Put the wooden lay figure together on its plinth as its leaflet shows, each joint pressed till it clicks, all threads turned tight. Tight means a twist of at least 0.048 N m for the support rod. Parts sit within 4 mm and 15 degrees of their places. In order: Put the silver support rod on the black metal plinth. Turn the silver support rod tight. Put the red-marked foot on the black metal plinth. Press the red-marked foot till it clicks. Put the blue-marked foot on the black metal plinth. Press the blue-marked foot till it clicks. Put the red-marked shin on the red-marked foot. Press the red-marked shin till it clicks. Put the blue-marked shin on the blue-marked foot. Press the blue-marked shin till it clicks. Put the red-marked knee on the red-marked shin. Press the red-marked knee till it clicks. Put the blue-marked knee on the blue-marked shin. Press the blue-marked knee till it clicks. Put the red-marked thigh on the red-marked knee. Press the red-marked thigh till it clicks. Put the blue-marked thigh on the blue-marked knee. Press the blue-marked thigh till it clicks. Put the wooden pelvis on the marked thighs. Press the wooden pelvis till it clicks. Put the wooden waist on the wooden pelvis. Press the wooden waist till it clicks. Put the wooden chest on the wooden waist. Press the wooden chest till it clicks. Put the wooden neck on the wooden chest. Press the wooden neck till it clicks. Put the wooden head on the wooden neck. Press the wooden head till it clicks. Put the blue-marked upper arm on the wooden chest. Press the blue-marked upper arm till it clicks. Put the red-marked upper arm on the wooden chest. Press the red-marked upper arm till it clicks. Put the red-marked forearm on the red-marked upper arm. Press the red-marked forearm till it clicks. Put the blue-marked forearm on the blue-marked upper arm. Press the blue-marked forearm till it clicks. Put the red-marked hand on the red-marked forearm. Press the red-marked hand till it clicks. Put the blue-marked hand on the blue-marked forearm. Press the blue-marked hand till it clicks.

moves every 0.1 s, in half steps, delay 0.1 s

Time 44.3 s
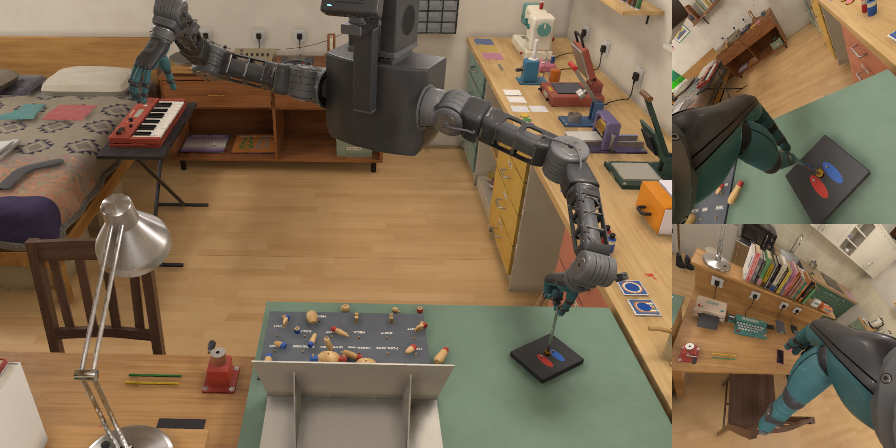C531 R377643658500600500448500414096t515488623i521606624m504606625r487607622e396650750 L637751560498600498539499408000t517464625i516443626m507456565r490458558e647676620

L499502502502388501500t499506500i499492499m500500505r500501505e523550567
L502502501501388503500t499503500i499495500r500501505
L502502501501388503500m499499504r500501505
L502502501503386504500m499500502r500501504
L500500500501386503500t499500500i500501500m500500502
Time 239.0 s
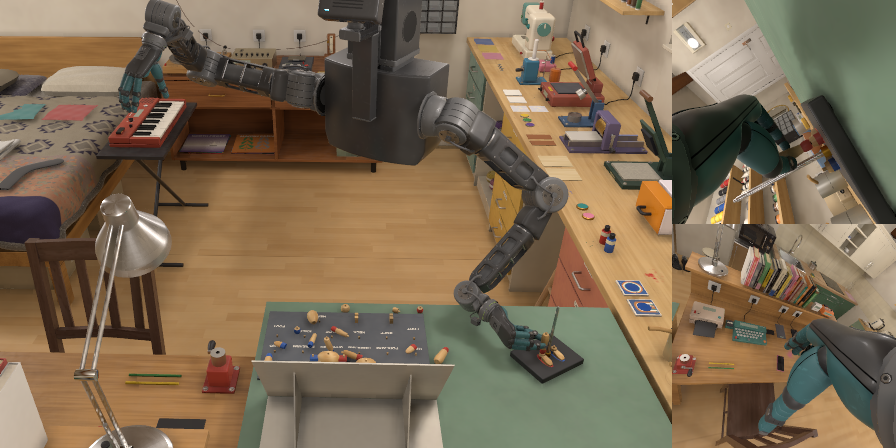C531 R375643641500600500448500415096t515488623i521606624m504606625r487607622e395649733 L630777558597511477523497597005t516469625i516442626m506455565r490458557e642707631

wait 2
Lt500494498i501506498
Lt500498499i500502499
Lt500501500i500499500
Lt500503500i499497500
Lt500505500i499495500
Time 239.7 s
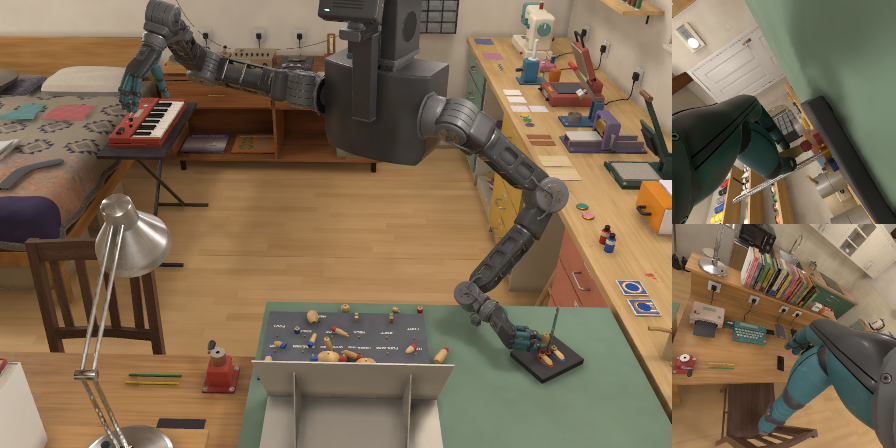C531 R375643641500600500448500415096t515488623i521606624m504606625r487607622e395649733 L630777558597511477523497597007t516470624i516441626m506455565r490458557e642707631

Lt500507500i499490499m500500502r500501504
Lt500503500i500493499m500501507r500502506
Lt499500500r500502507
L498500499m500499504r500501505
L493496501501498503500m500500502
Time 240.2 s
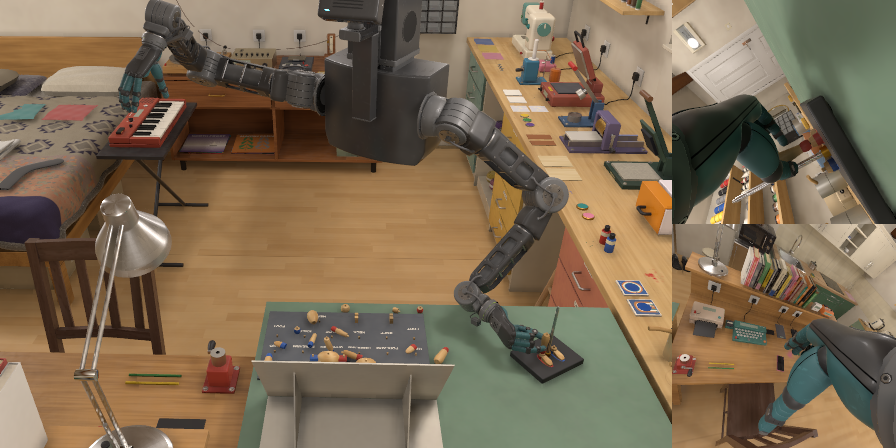C531 R375643641500600500448500415096t515488623i521606624m504606625r487607622e395649733 L630777558597511477523497597015t515475624i515432625m507456571r490460563e642707631

L487492502501494507500t500499500m500500502r500500502
L486482501499488515500
L487474500497482523500m500500502
L490468497494480528500
L493468496493478530500
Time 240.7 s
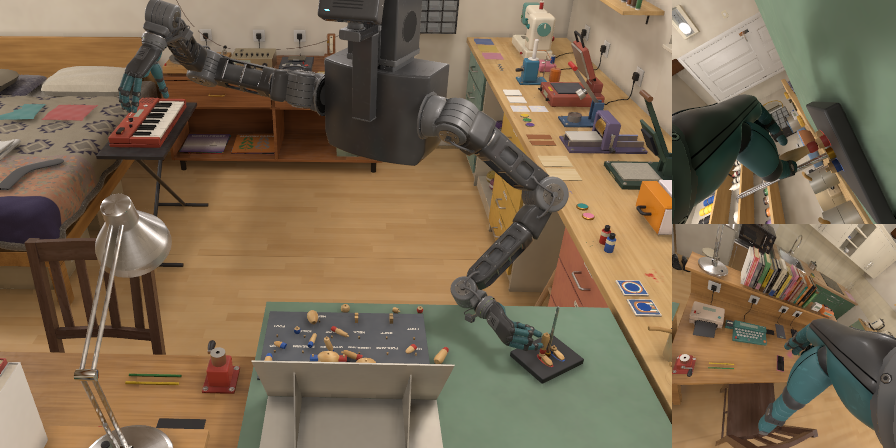C531 R375643641500600500448500415096t515488623i521606624m504606625r487607622e395649733 L627773558596523486514501599014t515473624i515432625m507456573r490460566e643707632

L496468495492478532500
L494466494489478533500
L495466497488478530500
L492468498488478530500
L490468497486478531500
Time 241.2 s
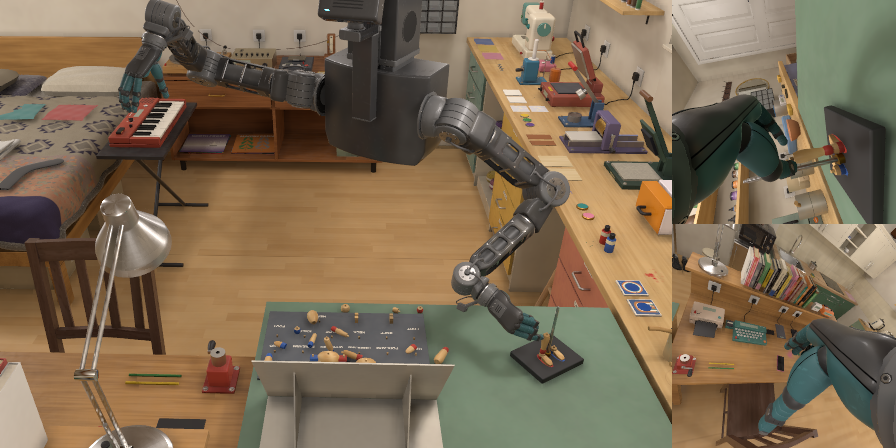C531 R375643641500600500448500415096t515488623i521606624m504606625r487607622e395649733 L625766558588548501493510599014t515473624i515432625m507456574r490460566e644707636

L487470495484478530500
L484472496484480530500e491514516
L481474497482480529500e489516517
L482478499480482528500e487518520
L481488501479482527500e482522524
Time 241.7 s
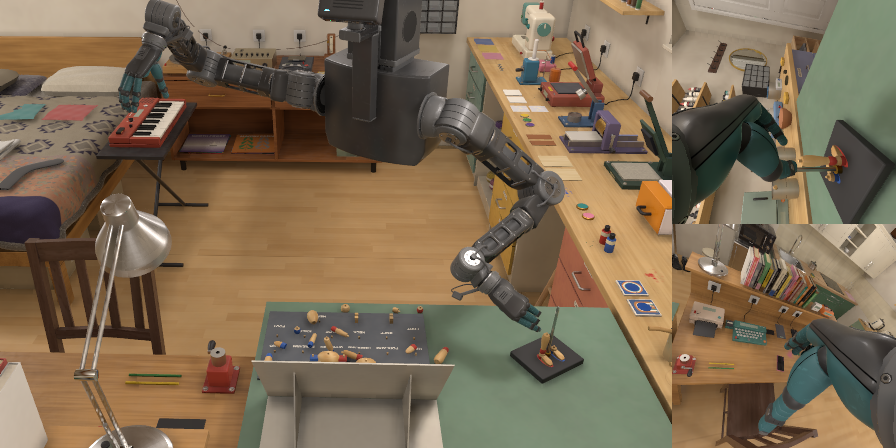C531 R376643641500600500448500415096t515488623i521606624m504606625r487607622e395649733 L620759557571570507471519594014t515473624i515432625m507456574r490460566e641711641

L489500503477482526500e483520532
L502508505475482525500e484516539
L513516509475482525500e489508549
L524516511473482524500e492504553
L530514512470484522500
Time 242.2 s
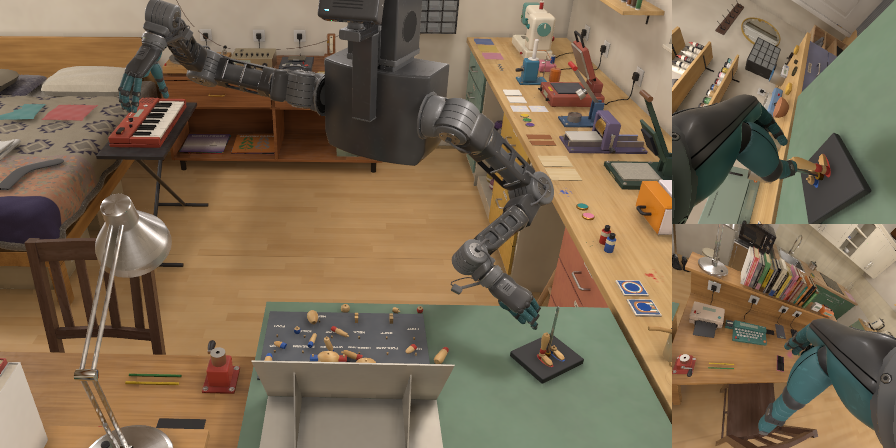C531 R375643641500600500448500415096t515488623i521606624m504606625r487607622e395649733 L619761558552585501451529583014t515473624i515432625m507456574r490460566e637714652

L533514511469484520500
L533514511470486518500
L531512510471486516500
L525510509477490513500
L517506507482494508500
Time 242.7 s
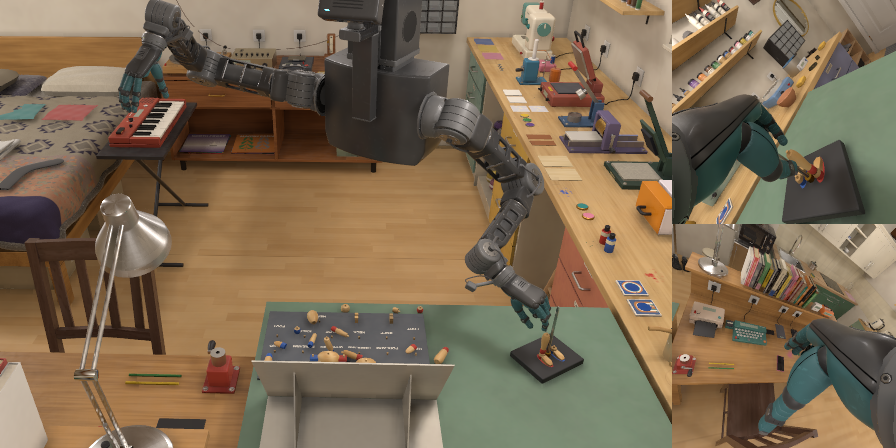C531 R376643641500600500448500415096t515488623i521606624m504606625r487607622e395649733 L627765560538591484436538566014t515473624i515432625m507456574r490460566e634714665

hold
L504502502
hold
hold
hold
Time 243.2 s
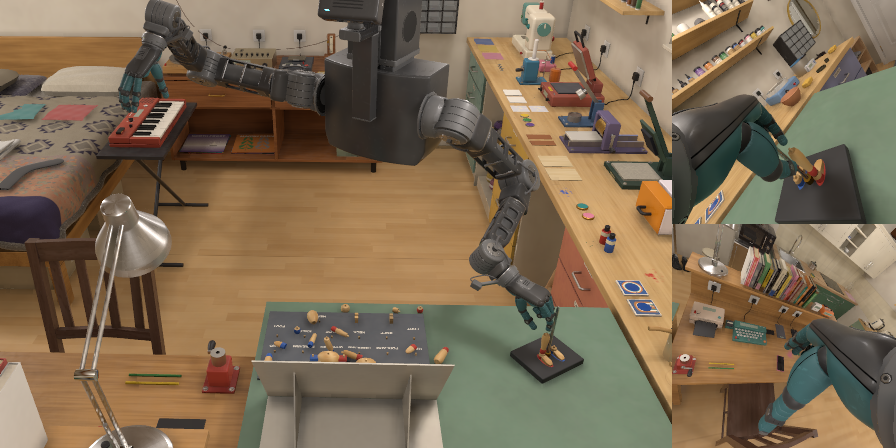C531 R375643641500600500448500415096t515488623i521606624m504606625r487607622e395649733 L628765561536591479434540563014t515473624i515432625m507456574r490460566e634713667

L497502501499498502500
L496506503497498501500e499502497
L495508504497498501500
L498508504
L500508500500498500500
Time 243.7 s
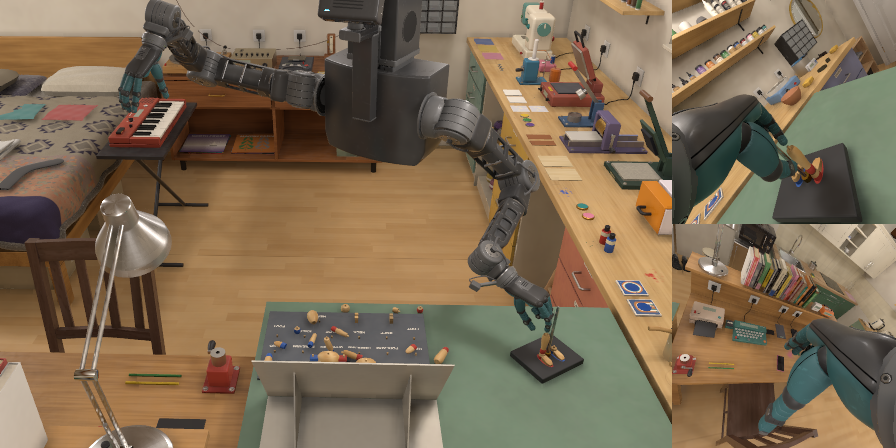C531 R375643641500600500448500415096t515488623i521606624m504606625r487607622e395649733 L627766561535591479433541562014t515473624i515432625m507456574r490460566e634714667

L501510498
L501512498
L500512500
L499514502i499502500
L501518503
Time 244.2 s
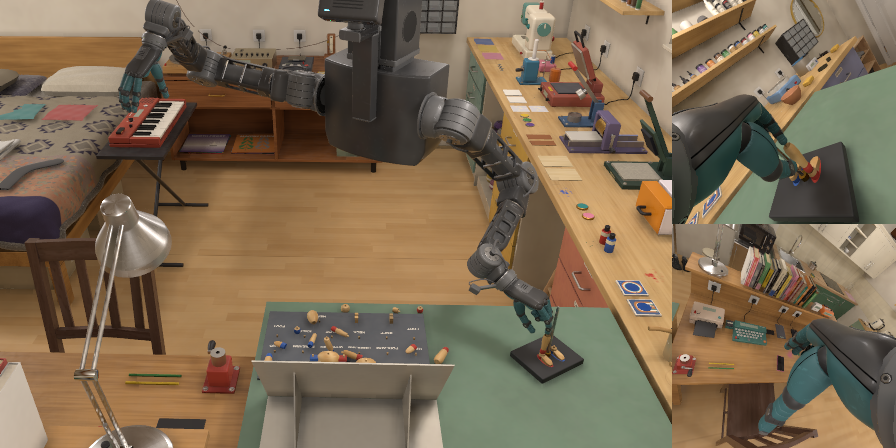C531 R376643641500600500448500415096t515488623i521606624m504606625r487607622e395649733 L628768560536591478433542561015t515473624i515430625m507456574r490460566e633715667

L501520503i500504500
L500522504i501506500
L497522505i501509500
L500510500i501505500
hold
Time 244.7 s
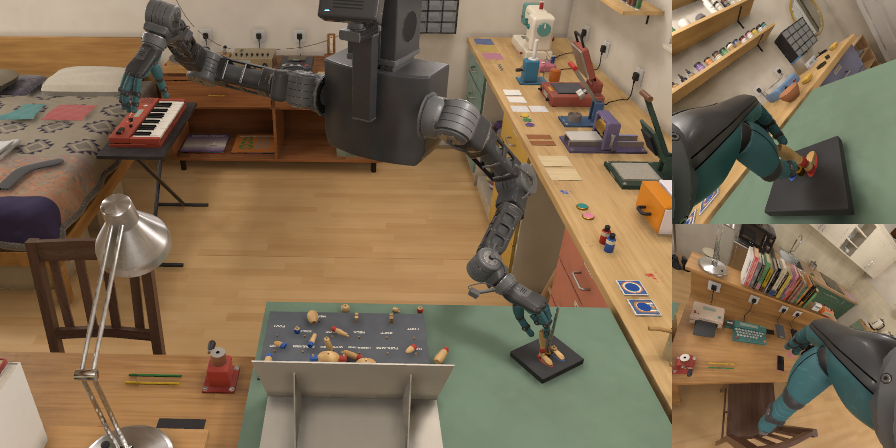C531 R376643641500600500448500415096t515488623i521606624m504606625r487607622e395649733 L628771561536591479432541561014t515473624i515433626m507456574r490460566e632716666

hold
Li500503499
hold
L499488502
L499476502i500502499e508490502
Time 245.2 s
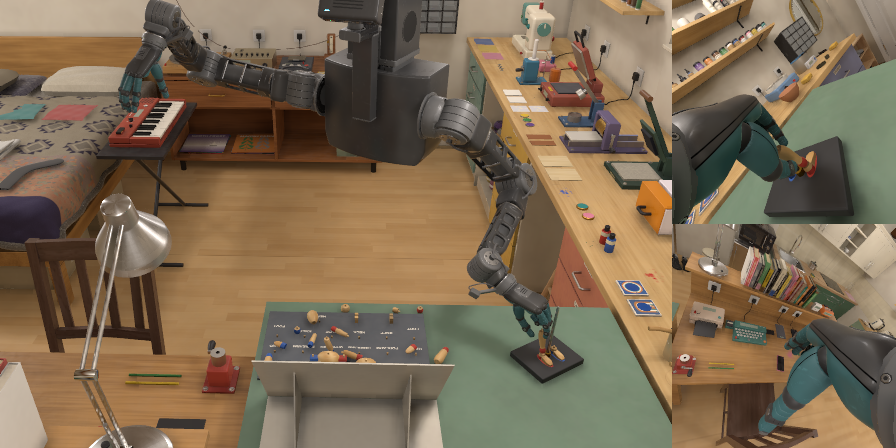C531 R375643641500600500448500415096t515488623i521606624m504606625r487607622e395649733 L628771561536591479432541561013t515473624i515434626m507456574r490460566e632716666

L499472502e510488503
L497476501i500501499
L499480502i500499500
L500480500i500498501
Li500498501
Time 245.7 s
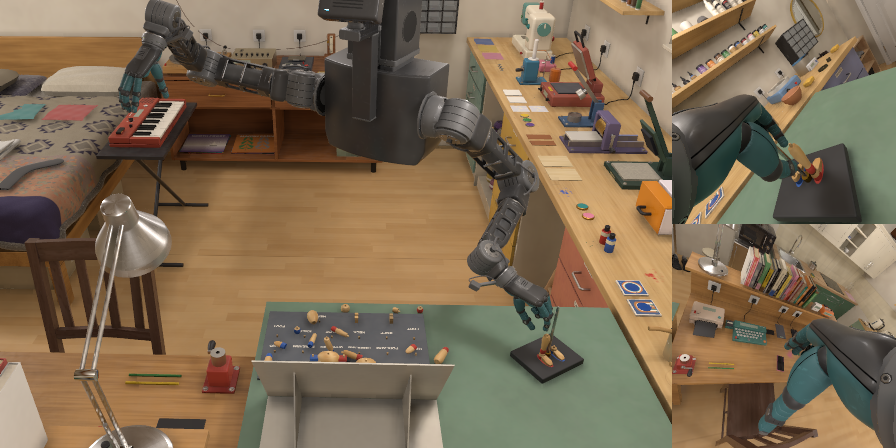C531 R376643641500600500448500415096t515488623i521606624m504606625r487607622e395649733 L628765561536591479432541561013t515473624i515435625m507456574r490460566e634714667

L500500500
hold
hold
hold
L496504498
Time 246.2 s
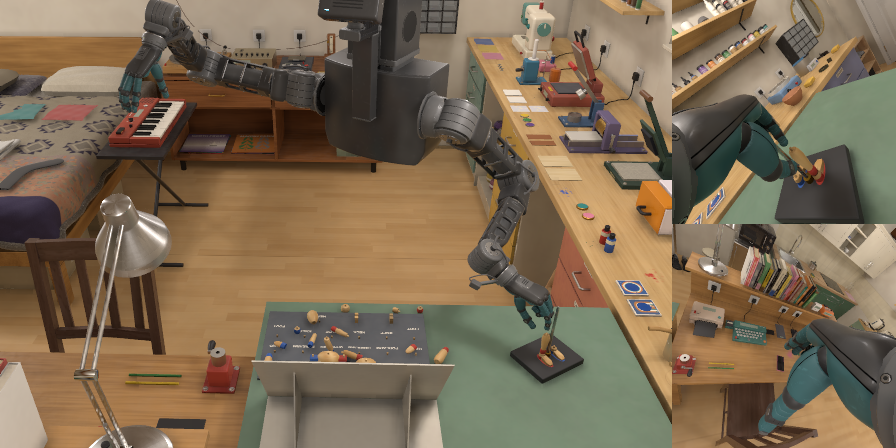C531 R375643641500600500448500415096t515488623i521606624m504606625r487607622e395649733 L628765561536591479432541561013t515473624i515434626m507456574r490460566e634714667

L496508498500502500500
L497510496
L501508498
hold
hold
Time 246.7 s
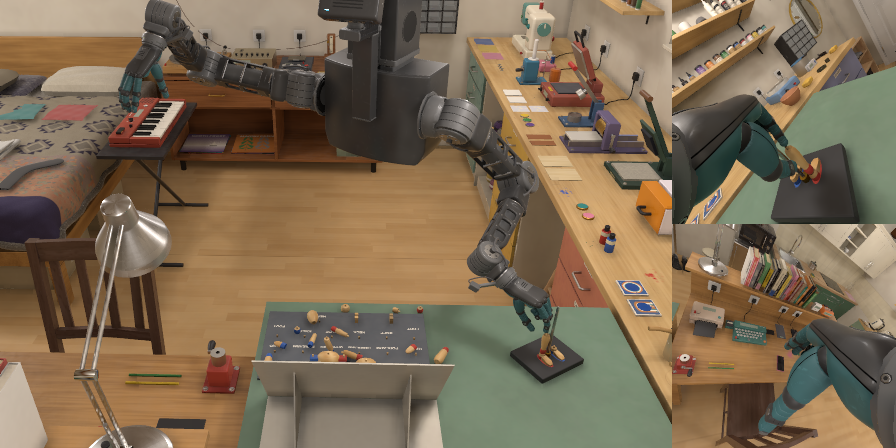C531 R375643641500600500448500415096t515488623i521606624m504606625r487607622e395649733 L627767560536591479433541562013t515473624i515434626m507456574r490460566e633714667

hold
L500504500
L500508500
hold
hold
hold
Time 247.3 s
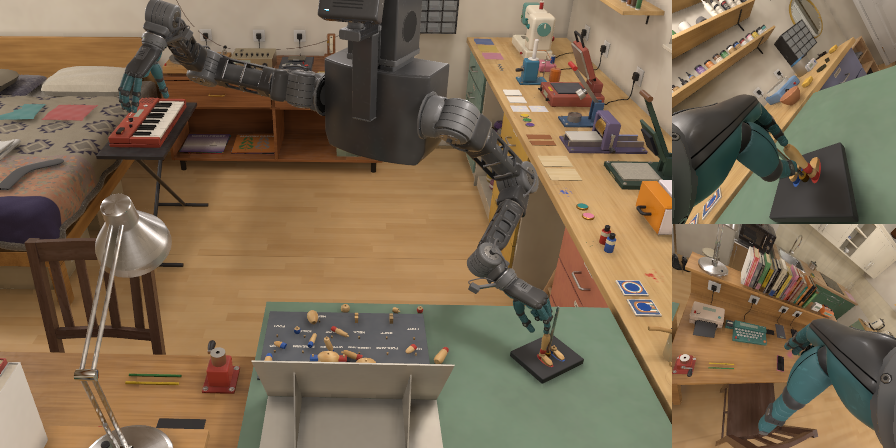C531 R376643641500600500448500415096t515488623i521606624m504606625r487607622e395649733 L627767560536591479433541562014t515473624i515433626m507456574r490460566e633715667

L501506503i499500500
L501510503
hold
hold
Li501504499
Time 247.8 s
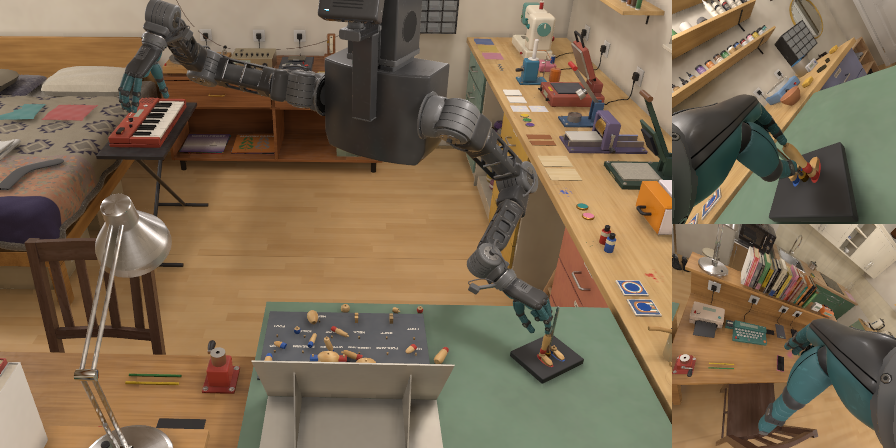C531 R376643641500600500448500415096t515488623i521606624m504606625r487607622e395649733 L627768560536591478433542562015t515473624i514430626m507456574r490460566e633715667

Li501505499
hold
L500508504i501505499
L500512504i501506499
L498514504
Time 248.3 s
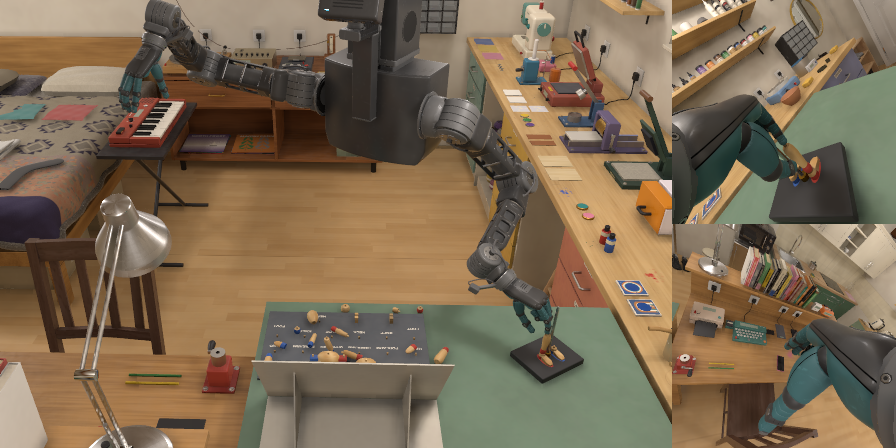C531 R376643641500600500448500415096t515488623i521606624m504606625r487607622e395649733 L627768561536591478433542561015t515473624i515431626m507456574r490460566e633715667

L498514504i501507499
hold
Li501509498
hold
Li502510498
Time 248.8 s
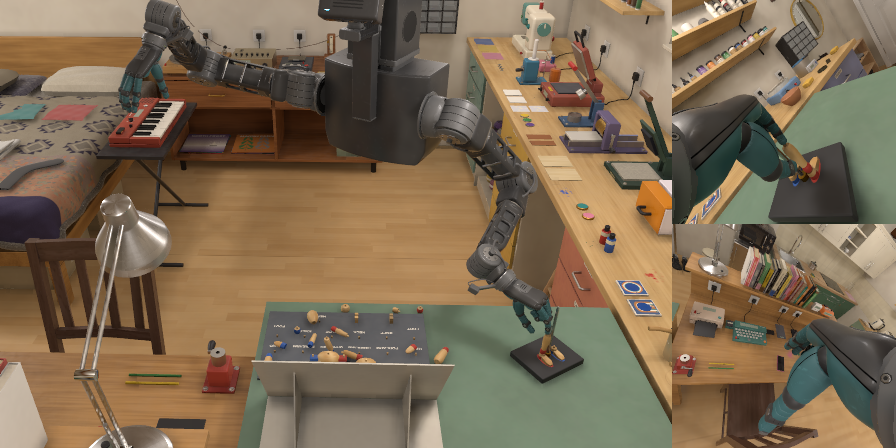C531 R376643641500600500448500415096t515488623i521606624m504606625r487607622e395649733 L627768560537590478433542561015t515473624i514430625m507456574r490460566e632715667

L497516505i502510498
L496518507
Li502511498
hold
Li502511498
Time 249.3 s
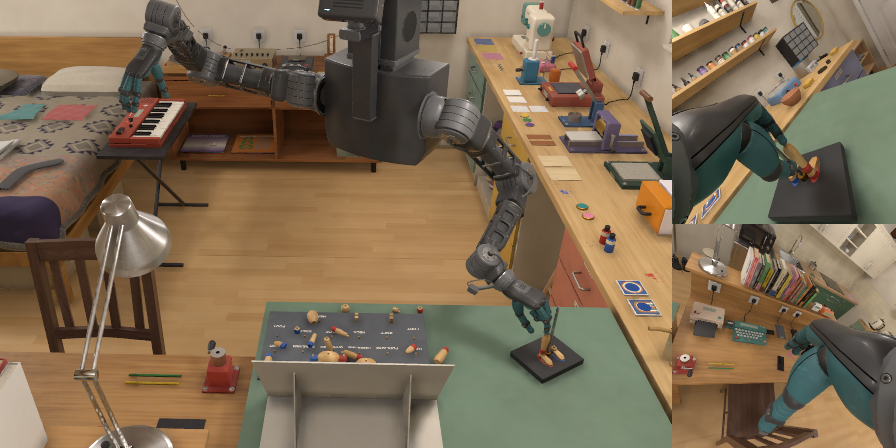C531 R376643641500600500448500415096t515488623i521606624m504606625r487607622e395649733 L627768561537590477434543561015t515473624i515431625m507456574r490460566e632715667

hold
Li501512498
L498512504t500504500i501507499e507496495
L496500498503504504500
L491486486499510502500t500503500
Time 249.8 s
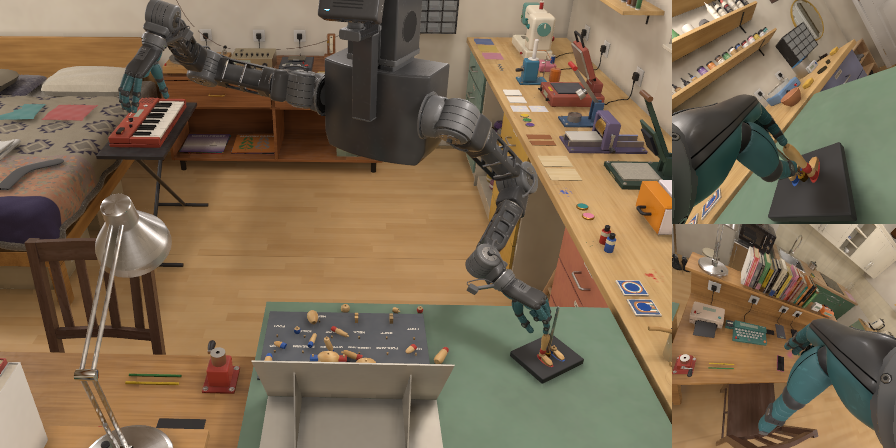C531 R376643641500600500448500415096t515488623i521606624m504606625r487607622e395649733 L627768561536590477434542562016t515476624i515433625m507456574r490460566e633714667

L479472471495520502500i501505499
L462466461491528500500i500497500
L447472464488534501500i499493501e523482487
L431480472487538500500i499493501e521480491
L424484481486540501500i499495501e519482494
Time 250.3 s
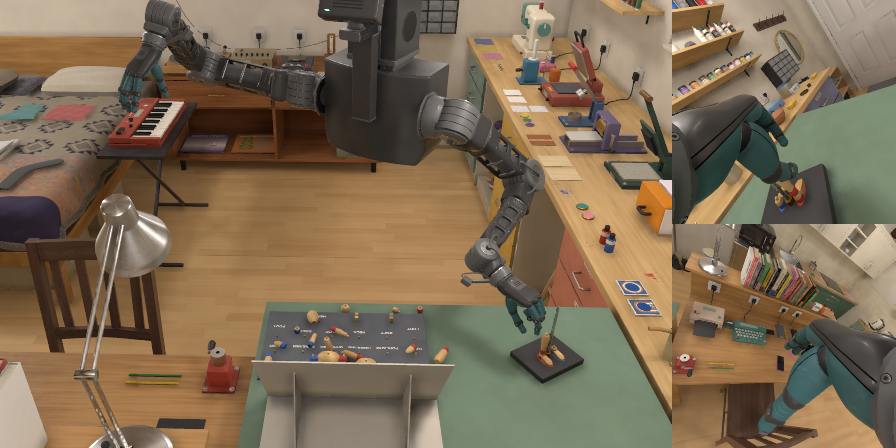C531 R376643641500600500448500415096t515488623i521606624m504606625r487607622e395649733 L616761552529588462450547573018t515477624i515432625m507456574r490460566e638711664

L419486490487540502500e515484497
L416488496489540503500e514486496
L414490499491540504500e512486495
L410492503490540506500e511488492
L406492506492540507500e510492490
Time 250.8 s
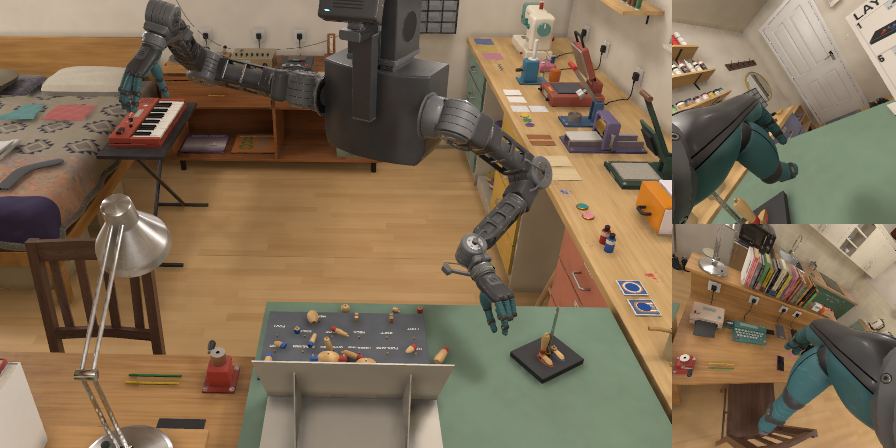C531 R375642641500600500448500415096t515488623i521606624m504606625r487607622e395649733 L594758551511584447476554581019t515477624i515430626m507456574r490460566e641707663

L402492509493540508500e509494484
L399492509493540508500e507498479
L398494513496540507500e506500472
L394494515498540508500e503506465
L391494516499538506500e500510459
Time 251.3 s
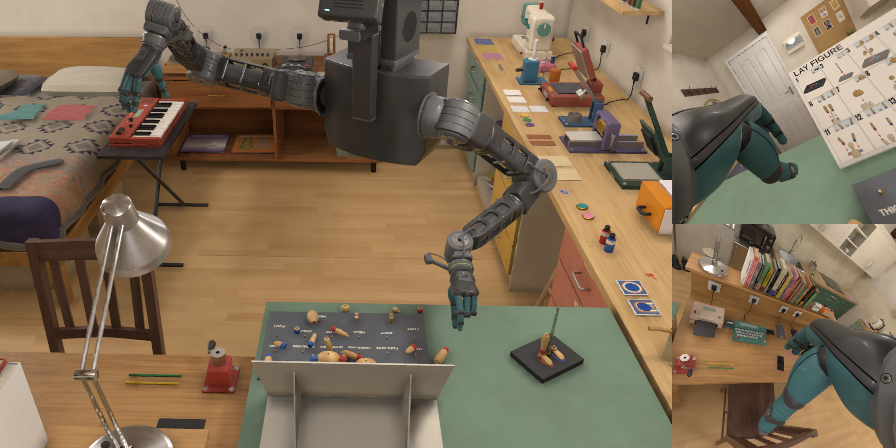C531 R376643641500600500448500415096t515488623i521606624m504606625r487607622e395649733 L567756554486582444501556583019t515477624i515430626m507456574r490460566e642707656

L388496517501536507500e494516451
L388496519503536506500e491518445
L388498521506534506500e485522440
L388498521507530504500e479526434
L387500523508528502500e470530434
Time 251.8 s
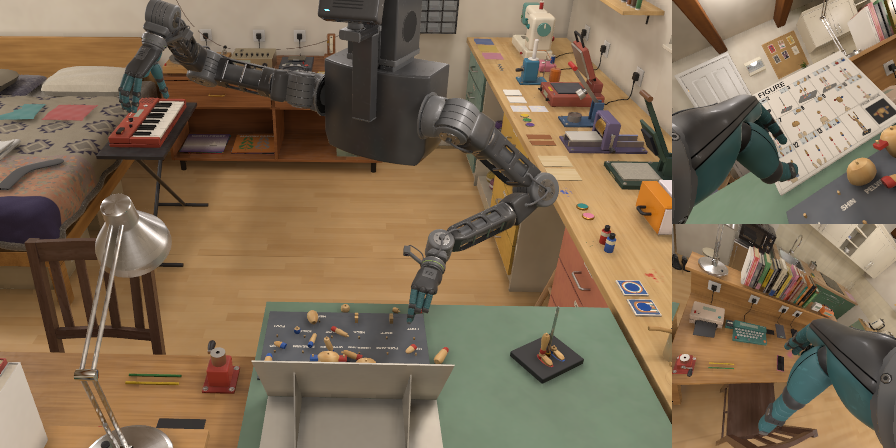C531 R376643641500600500448500415096t515488623i521606624m504606625r487607622e395649733 L538755559467582453522555581019t515477624i515430626m507456574r490460566e639713643

L386500525509526500500e461534433
L388502526510524499500e450538437
L388502526513520498500e438542442
L387504528514516496500e427544447
L385504531515514494500
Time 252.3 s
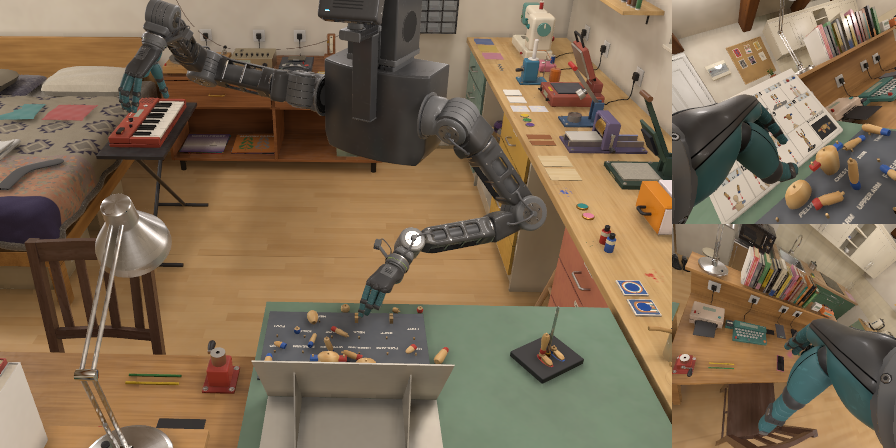C531 R376642641500600500448500415096t515488623i521606624m504606625r487607622e395649733 L509756567461586468538547580019t515477624i515430626m507456574r490460566e625723628

L387506532515512492500
L386508534516510491500
L386510534516508488500
L387512537517504484500e377532479
L389514538518502483500e372524485
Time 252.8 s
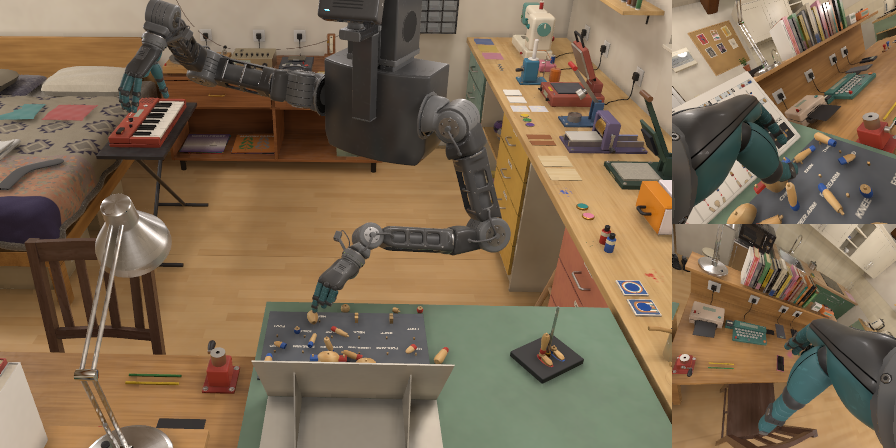C531 R376643641500600500448500415096t515488623i521606624m504606625r487607622e395649733 L481759576468593482548532582019t515477624i515430626m507456574r490460566e597734621

L390518540518500483500e367518494
L394522545519498481500e370504489
L401524544518494480500e375490483
L413526539516492479500e386484493
L428532541515492481500e399486509
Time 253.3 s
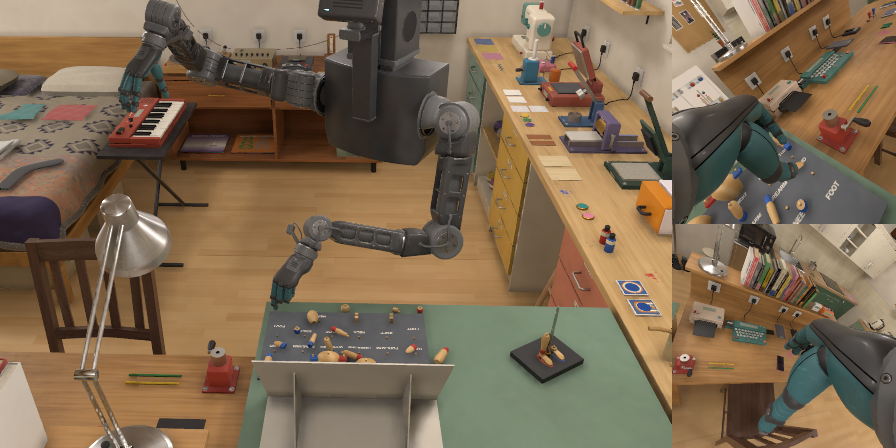C531 R375642641500600500448500415096t515488623i521606624m504606625r487607622e395649733 L455765587485599497549511587019t515477624i515430626m507456574r490460566e565734618

L447530535513494484500e424488511
L467522523510496490500e453488502
L484512512e476490494
L494506506
L499502502500500500500
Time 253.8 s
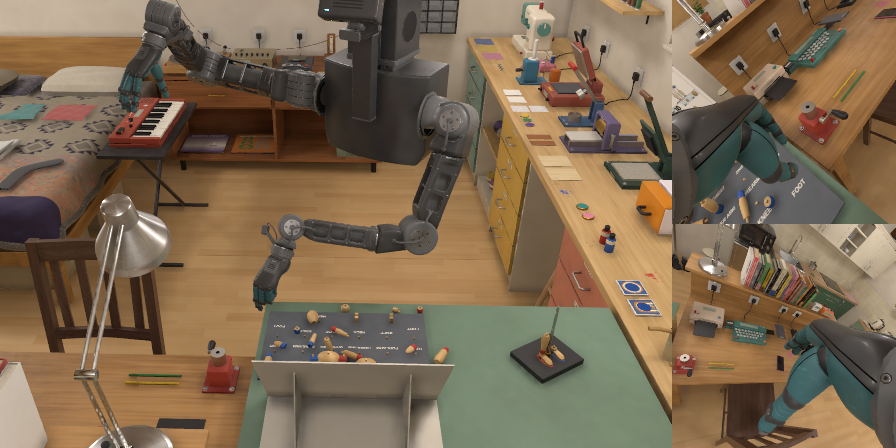C531 R375642641500600500448500415096t515488623i521606624m504606625r487607622e395649733 L448770593493600503547500588019t515477624i515430626m507456574r490460566e554732619

hold
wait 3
B503502505
B510506518
B520511537
B529516553
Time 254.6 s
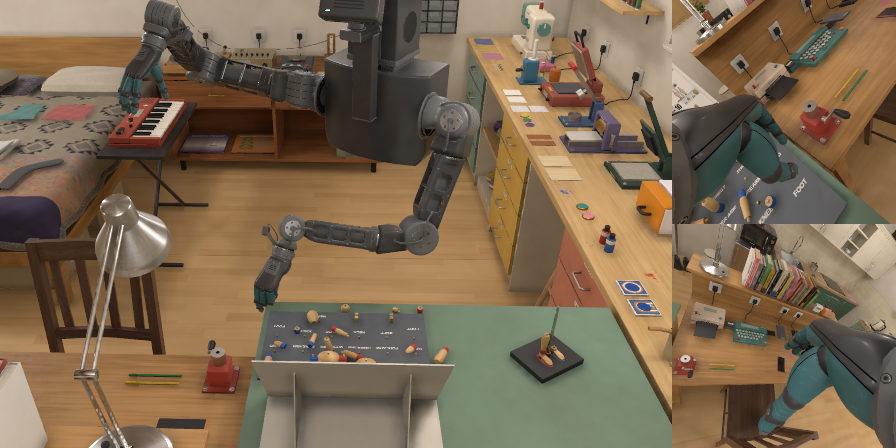C531 R377643634500600500450500413096t515488623i521606624m504606625r487607622e393649723 L450770588493600503544500590019t515477624i515430626m507456574r490460566e557732616

L500500496 B535518563
B536517564
B532513556
B524509541
B513504522
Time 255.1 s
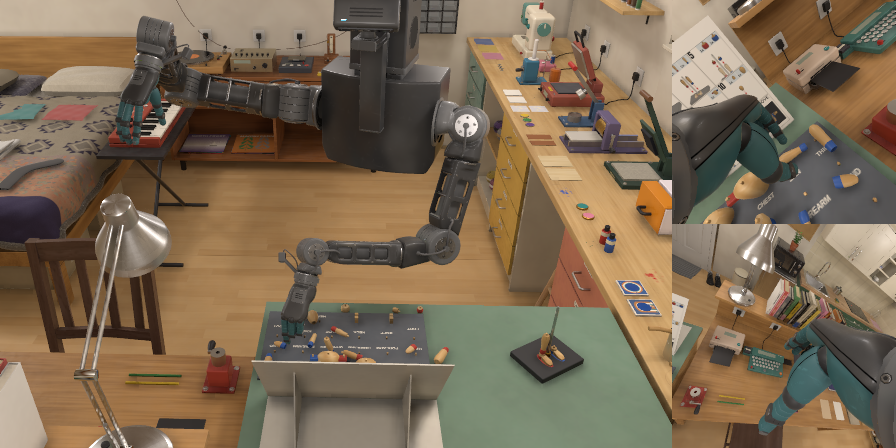C531 R390643585500600501469501405096t515488623i521606624m504606625r487607622e387649677 L471770555492600502525500597019t515477624i515430626m507456574r490460566e569732605

hold
hold
hold
hold
hold
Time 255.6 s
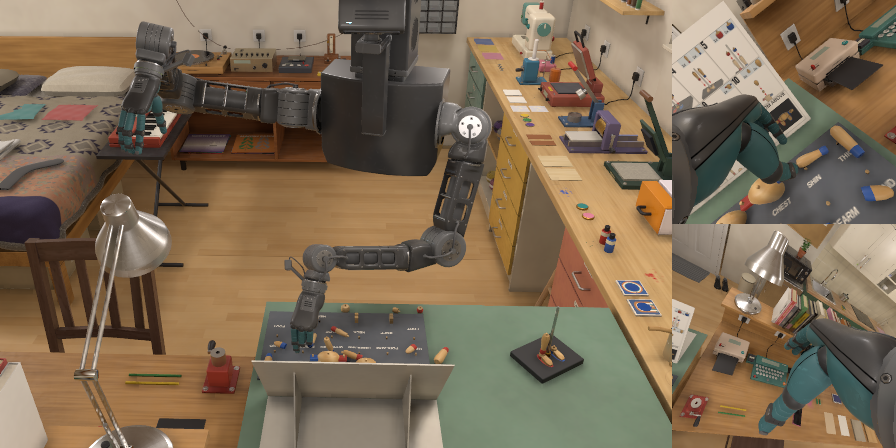C531 R391643580500600500471500404096t515488623i521606624m504606625r487607622e387649674 L473770552492600502523500597019t515477624i515430626m507456574r490460566e569732604

L503506490
L505518482502498501500
L506540481
L505556487
L504554493
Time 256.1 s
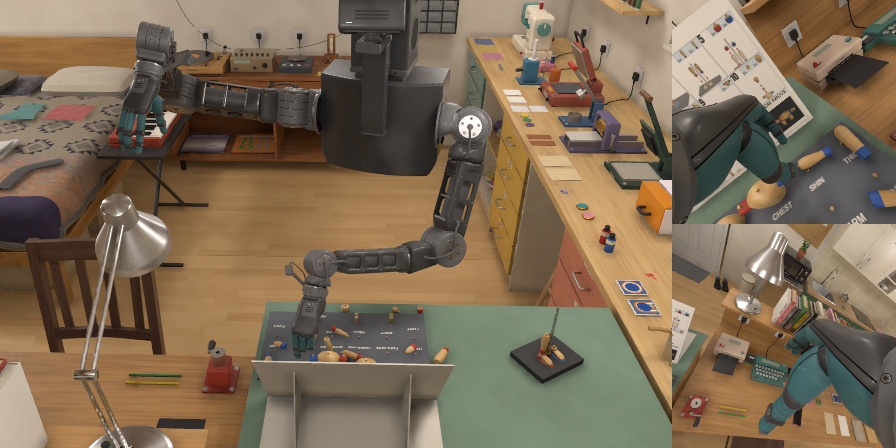C531 R391643580500600500471500404096t515488623i521606624m504606625r487607622e387649674 L474775549492600502522499598019t515477624i515430626m507456574r490460566e569732604

L502538496
L500520500
hold
hold
hold
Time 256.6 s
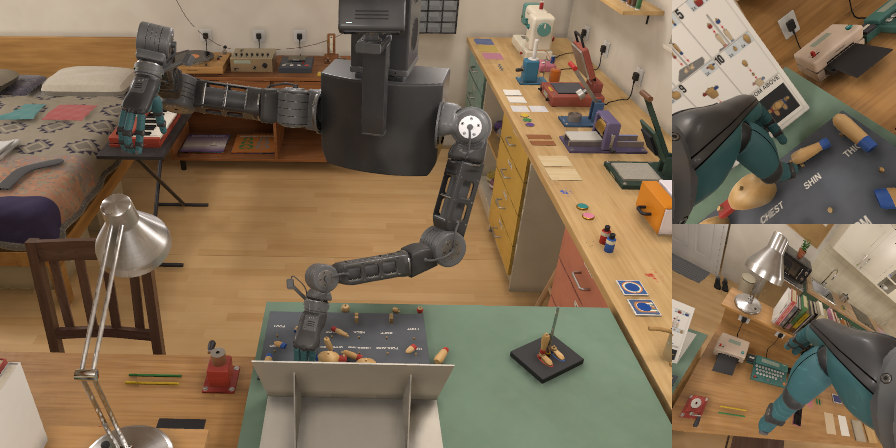C531 R391643580500600500471500404096t515488623i521606624m504606625r487607622e387649674 L475782548492600502522500598019t515477624i515430626m507456574r490460566e569732605

hold
hold
L497498501
hold
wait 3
L497504501
